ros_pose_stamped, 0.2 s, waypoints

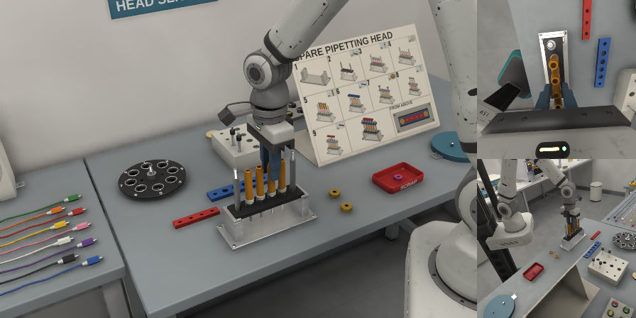R 449 -154 137, 0 0 -100, 69 -72 0, 23. Base. Camera 234 622 665, 29 -80 -52, -95 -31 -6
pose: {position: {x: 0.4491, y: -0.1543, z: 0.1369}, orientation: {x: -0.928, y: -0.373, z: -0.001, w: 0.000}}
gripper: {position: 0.0229}
base: {forward: 0.0000, left: 0.0000, turn_left: 0.000}

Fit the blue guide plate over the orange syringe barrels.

pose: {position: {x: 0.4492, y: -0.1543, z: 0.1596}, orientation: {x: -0.928, y: -0.373, z: -0.001, w: 0.000}}
